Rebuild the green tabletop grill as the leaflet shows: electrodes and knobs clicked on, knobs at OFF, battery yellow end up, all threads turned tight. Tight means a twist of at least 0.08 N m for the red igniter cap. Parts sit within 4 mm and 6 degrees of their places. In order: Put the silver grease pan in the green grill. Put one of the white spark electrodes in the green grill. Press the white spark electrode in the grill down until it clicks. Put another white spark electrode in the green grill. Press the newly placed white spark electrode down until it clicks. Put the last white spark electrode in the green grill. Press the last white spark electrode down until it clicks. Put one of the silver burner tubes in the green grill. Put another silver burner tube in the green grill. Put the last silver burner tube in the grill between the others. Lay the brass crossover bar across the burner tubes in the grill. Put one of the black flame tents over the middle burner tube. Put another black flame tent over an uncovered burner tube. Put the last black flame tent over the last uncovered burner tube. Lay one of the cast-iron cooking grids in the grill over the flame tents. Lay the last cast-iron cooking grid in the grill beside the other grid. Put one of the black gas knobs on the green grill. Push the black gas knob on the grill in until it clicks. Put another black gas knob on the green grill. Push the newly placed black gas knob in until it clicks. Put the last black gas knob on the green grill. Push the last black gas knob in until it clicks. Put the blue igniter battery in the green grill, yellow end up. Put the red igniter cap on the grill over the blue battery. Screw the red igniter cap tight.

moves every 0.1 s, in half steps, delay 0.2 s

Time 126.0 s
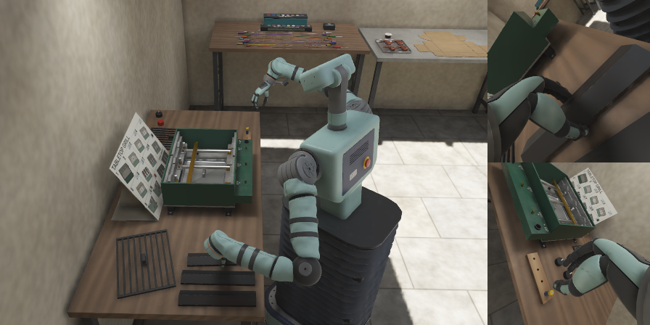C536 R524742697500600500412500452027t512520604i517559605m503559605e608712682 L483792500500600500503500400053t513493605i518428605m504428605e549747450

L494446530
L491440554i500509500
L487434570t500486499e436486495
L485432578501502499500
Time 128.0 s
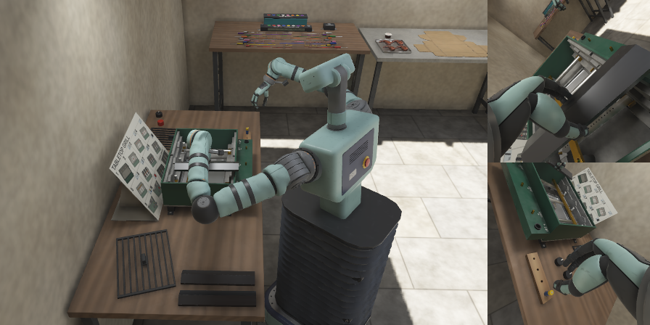C536 R524742698500600500412500452027t512520604i517559605m503559605e608712682 L466747581501600499500499400051t512493605i518429605m504429605e472721488

L482500598503502503500
L484504588
L490514561501502501500
L496518534e507524542
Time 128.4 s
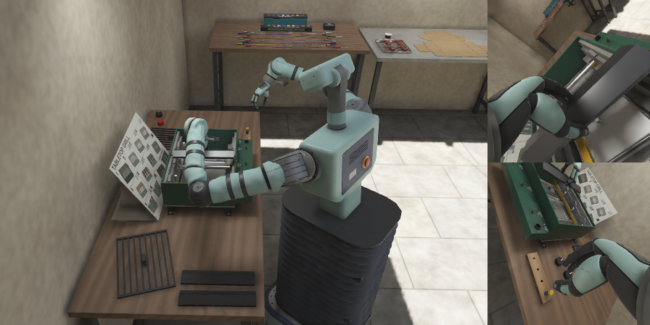C536 R524742698500600500412500452027t512520604i517559605m503559605e608711682 L461747604501600499499499400051t512493605i518429605m504429605e467725512

L499512513e508520521
Le503508508
hold
hold
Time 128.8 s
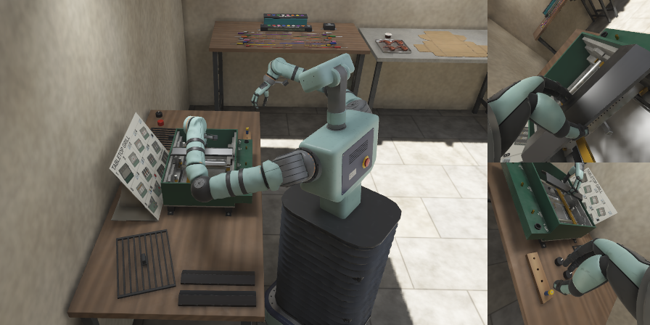C536 R524742698500600500412500452027t512520604i517559605m503559605e608712682 L459751613501600499498499400051t512493605i518429605m504429605e468728521

L500516500501500501500
L500534500
L500538500
L501532499
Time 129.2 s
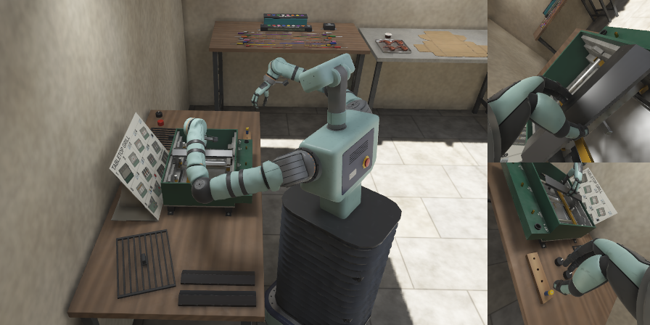C536 R524742698500600500412500452027t512520604i517559605m503559605e608712682 L459752613500600500498500400051t512493605i518429605m504429605e469729521

L503522497
L503516497500500503500
L501512499
L503510500
